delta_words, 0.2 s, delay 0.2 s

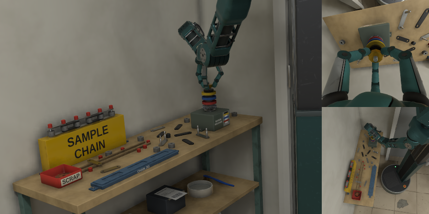R 166 391 1974, 0 100 0, -98 0 -18, 32, tips 0 -23 151, 21 12 152, -22 13 152. Base. Camera 571, -2 23 97, 100 8 0

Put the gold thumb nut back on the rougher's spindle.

R right 1 near 9 ccw 11 open 35t500480501i515509501m482510500
